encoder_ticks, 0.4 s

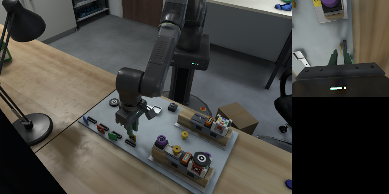R joints 7 64 55 0 60 -72, 704 -148 819, 0 0 -100, 90 -43 0, 18. Torso joints 453. Base. Camera 1187 1 1425, -74 -15 -66, -22 98 2
2131,2781,2675,2049,2734,1228,18,453,0,0,2048

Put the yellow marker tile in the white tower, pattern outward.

2132,2797,2674,2049,2718,1228,18,453,0,0,2048
